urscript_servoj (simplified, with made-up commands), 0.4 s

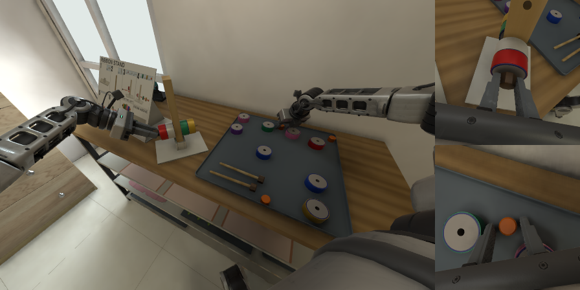R joints 101 73 -121 78 -96 43 27, 526 -537 22, 48 -14 -87, -29 -96 0, 38. L joints 75 16 -68 43 -60 74 -76, 597 17 97, -4 -82 -58, -100 4 1, 22. Torso joints 335. Base. Head -23 42. Camera 117 -33 415, 69 -29 -67, -39 -92 0
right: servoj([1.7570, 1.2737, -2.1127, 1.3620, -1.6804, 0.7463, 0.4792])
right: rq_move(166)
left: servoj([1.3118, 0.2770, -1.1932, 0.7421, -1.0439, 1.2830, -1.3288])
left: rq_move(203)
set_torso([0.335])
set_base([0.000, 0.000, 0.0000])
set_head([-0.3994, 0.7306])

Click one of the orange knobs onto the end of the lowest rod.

right: servoj([1.7539, 1.2729, -2.1129, 1.3591, -1.6789, 0.7437, 0.4776])
right: rq_move(254)
left: rq_move(255)
set_base([0.000, 0.000, 0.0003])
